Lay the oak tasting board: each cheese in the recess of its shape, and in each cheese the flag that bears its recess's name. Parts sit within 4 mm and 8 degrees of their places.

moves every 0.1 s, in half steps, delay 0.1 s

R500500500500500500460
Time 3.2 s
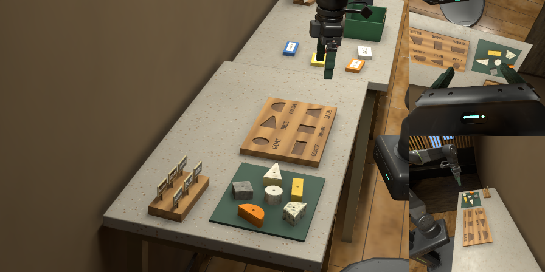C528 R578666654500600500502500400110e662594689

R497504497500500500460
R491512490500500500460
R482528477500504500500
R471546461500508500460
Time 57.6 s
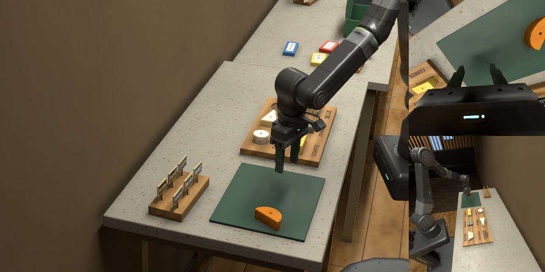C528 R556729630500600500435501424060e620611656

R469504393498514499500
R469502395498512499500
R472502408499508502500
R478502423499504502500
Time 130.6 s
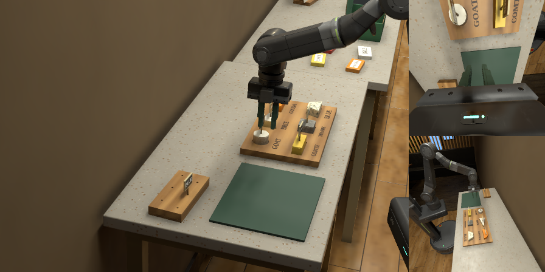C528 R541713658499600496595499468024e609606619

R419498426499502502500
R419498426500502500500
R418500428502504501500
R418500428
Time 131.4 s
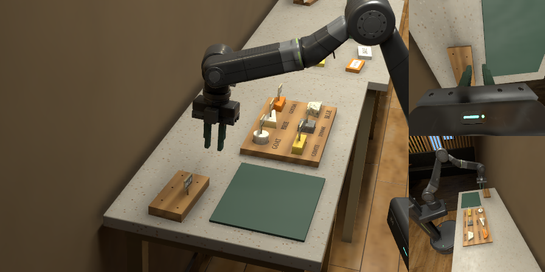C528 R505714627499600497593500464024e588619607

R435526444
R455536459
R477536477
R493528491
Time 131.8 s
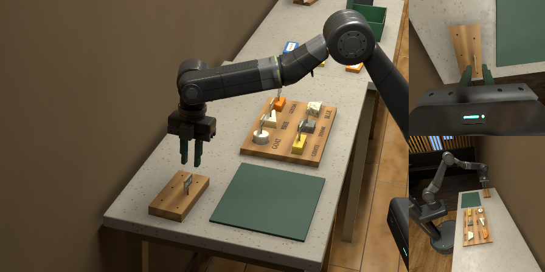C528 R494721618499600497593500464024e579627603

hold
R502504501
R502500501
hold
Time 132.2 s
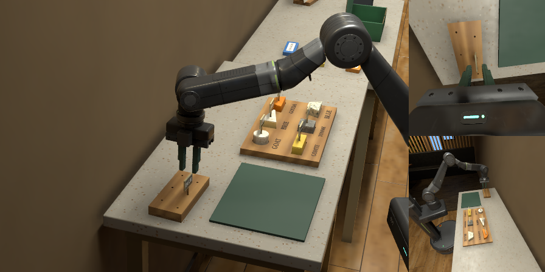C528 R494723618499600497593500464024e578628603

hold
hold
R502498501
hold
R502498501
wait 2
R502510501
R502524501
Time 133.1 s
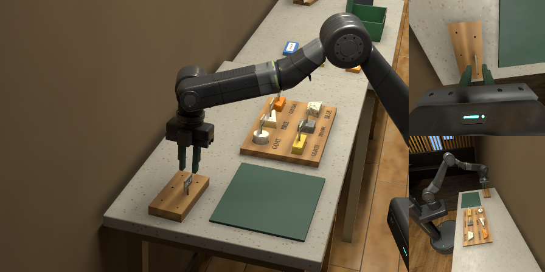C528 R494723618499600497593500464024e578628603

R503538499
R503540499
R503534499
R501522498499502502500
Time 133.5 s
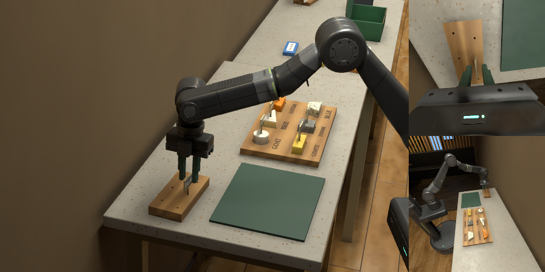C528 R494731618499600497593500464024e576631603

R503510499
R502500501500500500500
R502498501
R502498501500500500476
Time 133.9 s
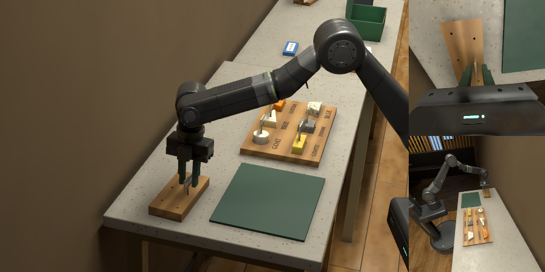C528 R494733618499600496593500463024e575631603

R503498499
hold
hold
hold
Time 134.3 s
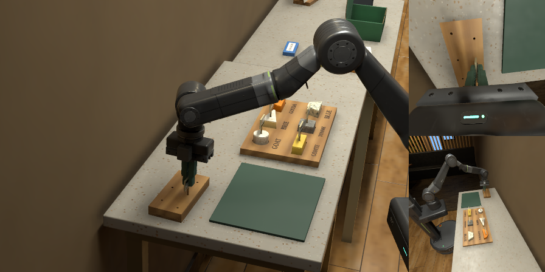C528 R494733618499600496593500463003e575631603

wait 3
R502486501
R502470501
R503444499
R504426502
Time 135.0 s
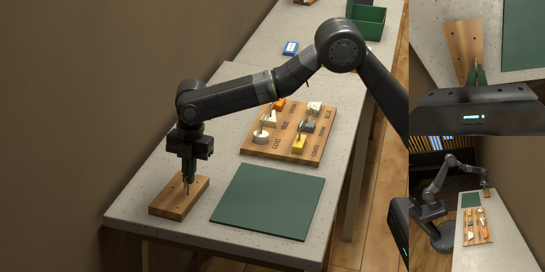C528 R494729618499600496593500463003e577629603

R513408514
R526408531
R543426553
R556452572500498500500
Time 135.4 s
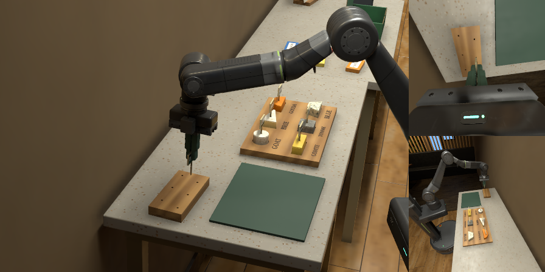C528 R497710622498600496593500463003e586621606

R566476585
R570492586
R570498586
R569498588501498498500
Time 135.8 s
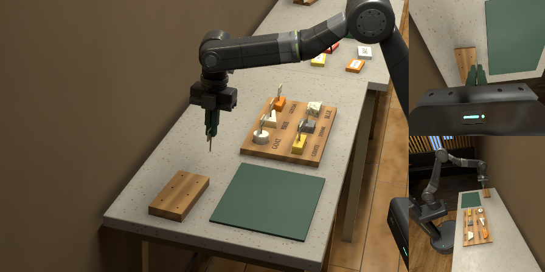C528 R511706640498600496593500464003e595614614

R569498588
R570500586500498500500
R570498586500498500500
R570498586500498500500
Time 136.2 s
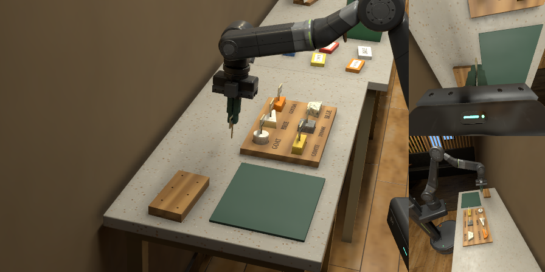C528 R526706659498600496594500466003e602611621

R568498586
R568500586500498500500
R568498586
R570498586
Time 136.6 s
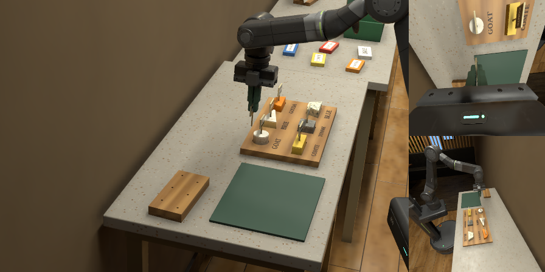C528 R540706678498600495594500467003e608609629

R570498586503498499500
R570498586
R568498586500498500500
R568498586500498500500
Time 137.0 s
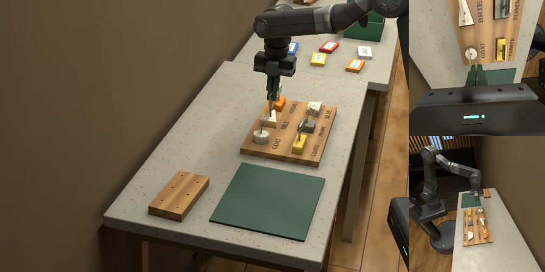C528 R554706697498600495595500468003e613610638

R570498586
R570498585
R569498584500498500500
R568498586
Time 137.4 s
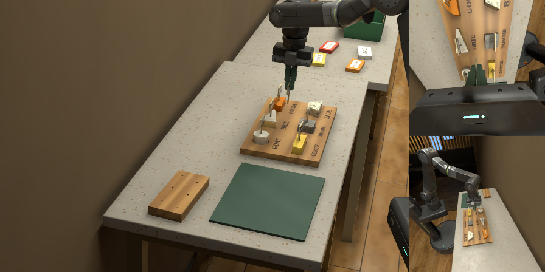C528 R569706715498600495595500469003e616612647

R568498586
R568502586502498501500
R565516582
R560532574
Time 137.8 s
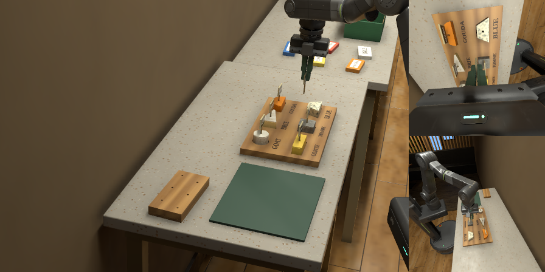C528 R583707734498600495596501470003e620617659

R544550554501500498500
R526558531
R512548512
R504530502
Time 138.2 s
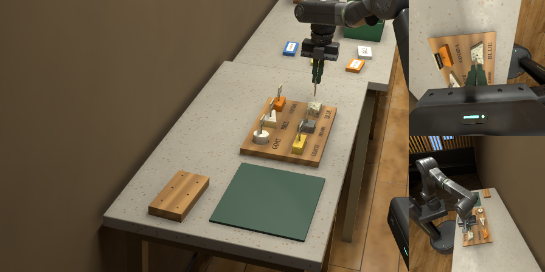C528 R591718744499600495596500470003e620623667

R501514498
hold
hold
hold
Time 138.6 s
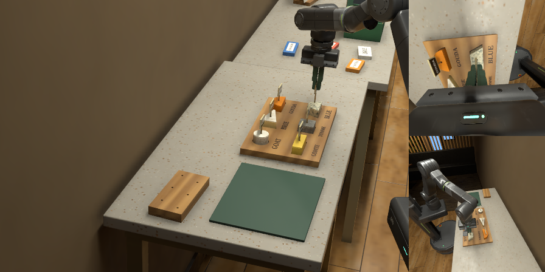C528 R591721745499600495596500470003e620624667

hold
hold
R500498496
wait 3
R501500498
R501502498
R501506498
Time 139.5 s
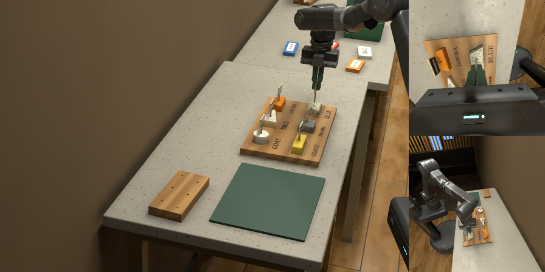C528 R591721744499600495596500470003e620624667

R501508498
R501510498
R501510498
R501510498
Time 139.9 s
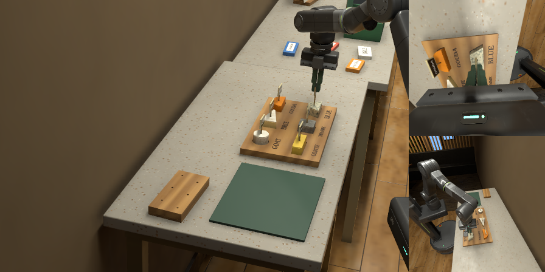C528 R591723744499600495596500470003e619624668

R501508498
R501510498
R501510498
R501510498
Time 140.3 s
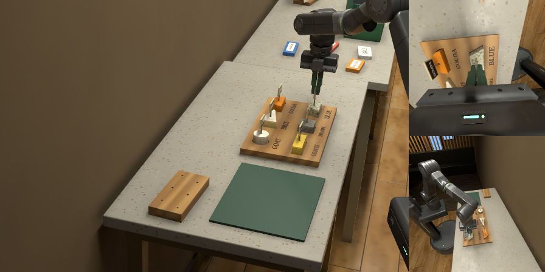C528 R591725744499600495596500470003e619625669

R501508498
R501508498
hold
hold
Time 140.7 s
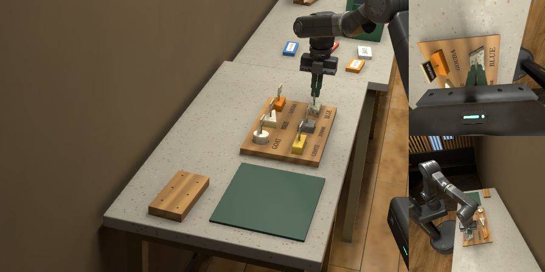C528 R591727744499600495596500470003e618626669

R502500496500500500521
hold
hold
hold
hold
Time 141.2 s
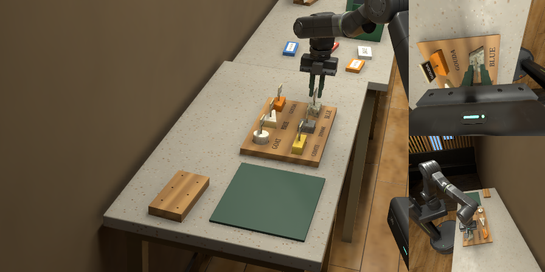C528 R591727744499600495596500470024e618626669

hold
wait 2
R501486498
R501472498
R501448498
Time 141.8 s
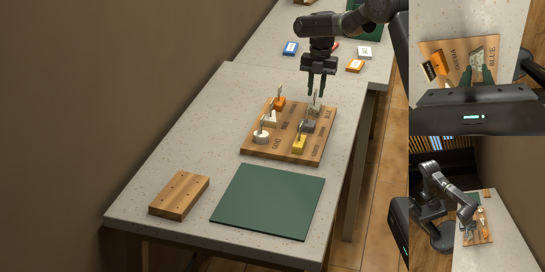C528 R591725744499600495596500470024e619625668

R502430496500500500540
R499410493502500501540
R494400482503500499540
R490396472504500500540
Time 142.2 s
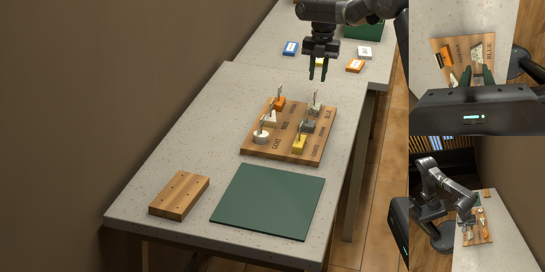C528 R591707743499600496596500470047e622619662

R487402460504500500540
R481412448503500499525
R478420440503500499500
R479434443503500499500
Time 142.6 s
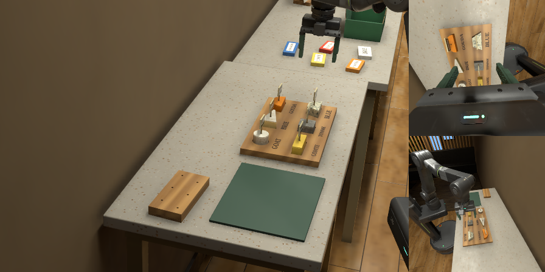C528 R587688733499600499596500470090e624611650

R483448449
R487466464
R493478475500500500500
R497488488
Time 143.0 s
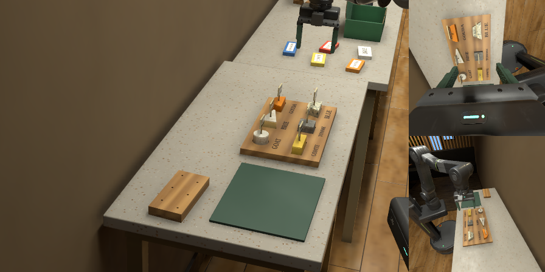C528 R584680725500600500596500470090e626607643

hold
hold
hold
hold
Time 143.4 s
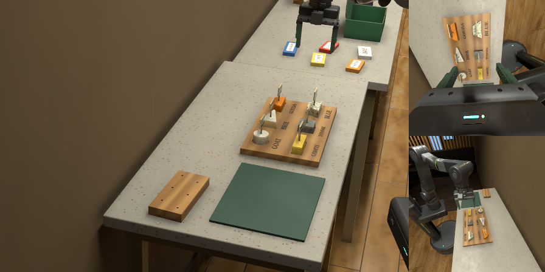C528 R583679725500600500596500470090e626607643

hold
hold
hold
hold
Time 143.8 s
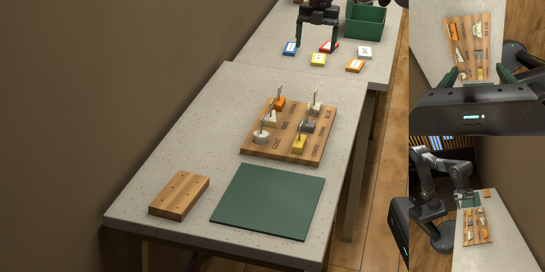C528 R583679725500600500596500470090e626607643

hold
hold
hold
hold
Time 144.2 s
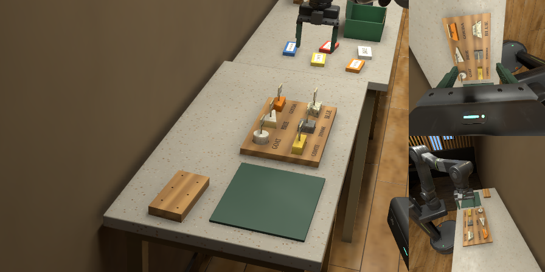C528 R583679725500600500596500470090e626607643

done
